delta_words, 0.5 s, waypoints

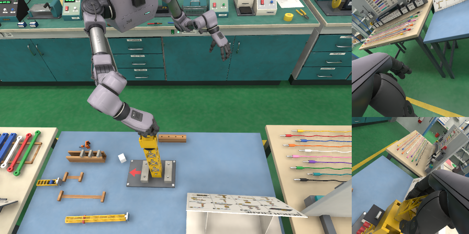R -141 677 465, 0 100 0, 100 0 -4, 27, tips 14 26 124, 22 67 125, 5 67 125, -12 42 57, -28 39 51. L 230 833 1146, 0 100 0, -67 0 74, 96, tips 15 12 123, 26 -105 124, 5 -106 125, -16 -106 122, -40 -102 103. Base. Camera 1802, -3 79 62, 100 4 0

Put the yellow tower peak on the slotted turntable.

R down 8 tipright 1 close 15t502522493i499489497m500490496r500499501l500500501 L right 0t500500500m500500500 B500500500
